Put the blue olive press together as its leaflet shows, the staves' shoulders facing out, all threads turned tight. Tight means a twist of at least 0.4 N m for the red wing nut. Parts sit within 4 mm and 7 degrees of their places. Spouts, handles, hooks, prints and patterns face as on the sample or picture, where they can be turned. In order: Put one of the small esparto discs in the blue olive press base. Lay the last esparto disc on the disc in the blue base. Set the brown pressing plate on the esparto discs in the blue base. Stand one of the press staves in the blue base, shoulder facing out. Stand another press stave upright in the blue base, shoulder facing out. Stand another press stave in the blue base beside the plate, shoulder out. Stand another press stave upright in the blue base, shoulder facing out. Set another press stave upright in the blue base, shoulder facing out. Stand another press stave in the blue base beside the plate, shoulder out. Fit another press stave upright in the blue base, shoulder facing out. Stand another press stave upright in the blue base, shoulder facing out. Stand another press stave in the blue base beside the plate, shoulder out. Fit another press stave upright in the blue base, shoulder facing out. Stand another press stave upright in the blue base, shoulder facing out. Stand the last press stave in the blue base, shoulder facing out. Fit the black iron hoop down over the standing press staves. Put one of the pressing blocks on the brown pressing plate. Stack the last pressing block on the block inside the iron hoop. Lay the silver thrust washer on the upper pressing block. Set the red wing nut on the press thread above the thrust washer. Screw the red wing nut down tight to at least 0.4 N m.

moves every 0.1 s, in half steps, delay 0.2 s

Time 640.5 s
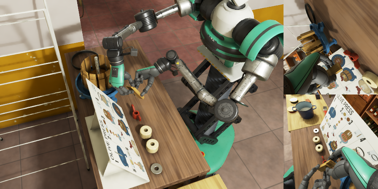C547 R499704449550584522465543417012t515532625i524559626m506560625r490540566l479539560e514673535 L507716455462541417579468448024t516473624i524434625m506434625r490457556l478458551e597702419

Rt500508498i499494498r500500497 Lt500501500i500499500m500499500
Rr500500497l501500498 Lt500501500m500499500
Rl500500498 Lt500502500i500498500m500498500
Rt501508498r500500497l500500498 Lt500502500i500497500m500497500
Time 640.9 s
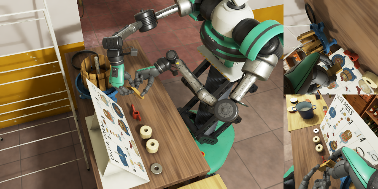C547 R499704449550584522465543417010t515533624i524558626m507559625r490540562l479540557e514673535 L507716455462541417579468448027t516474624i524432626m506433626r490457556l478458551e597702419

Lt500504500i500496500m500496500
Rr500501497l500501498 Lt500503500r500501502l500501503
Lm500498500r500502506
Lr500501505l501502506
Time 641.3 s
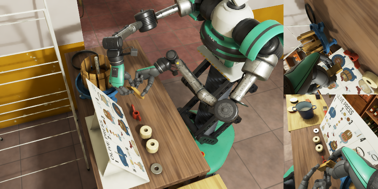C547 R499704449550584522465543417010t515533624i524558625m507559625r490540559l479540554e514673535 L507716455462541417579468448033t516477624i524429626m506429626r490457556l478458551e597702419

Rr499501498l500501498 Lt499501500
Lr500500502l500500503
L501498502r500500502l500500502
Rr500502499 L504496507r500500502
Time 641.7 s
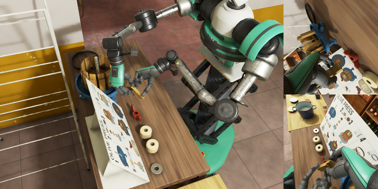C547 R499704449550584522465543417010t515533624i524558625m507559625r490541557l478541552e514673535 L507716455462541417579468448036t515478624i524428626m507428626r490459562l479461557e597702419

R499498498 L507492514r500500502l501500502
R496496497 L513486522504500498500r500500502
R494494496 L520482530509500496500l501500501
R489490505500504504500 L523478529522500491500r500501501
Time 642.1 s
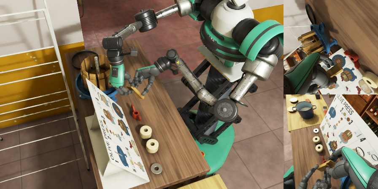C547 R498704449550584522465543417010t515533624i524558625m507559625r490543556l478541551e514672535 L508715457462542417579468447036t515479624i524428626m507428626r490459564l479461559e596702420

R483486520501512511500 L524478522538498486500
R478486546498524519500e482502567 L523480511548498480500r500501501
R477488571499532525500 L524484504555498475500
R479488593499538530500 L524484499556496474500
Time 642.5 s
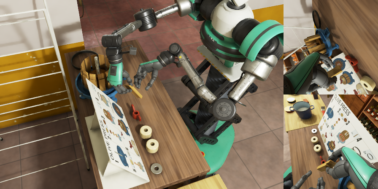C547 R495702451546586519458541419010t515533624i524558625m507559625r490543556l478541551e513672541 L513711463466560427577473442036t515479624i524428626m507428626r490460566l479461559e596704422

R482488603499542534500t502508498i499496499 L523486497559496475500
R483488605499542534500 L521486496559498475500
R484488602499542534500 L522488496559498475500
R482490598501542533500 L521490496553498476500
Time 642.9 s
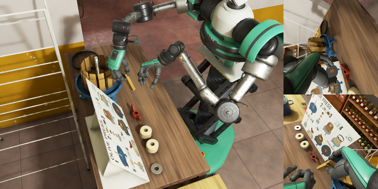C547 R490700470529595507429526434010t515533624i524558626m507559625r490543556l478541551e512673565 L518709464481589458574485434036t515479624i524428626m507428626r490460566l479461560e600707423

R480492595500540531500 L519492497547498479500
R477496576501532524500 L513494500535498485500
R475500553501524520500 L508498498522498489500
R470504524501514511500 L504500498
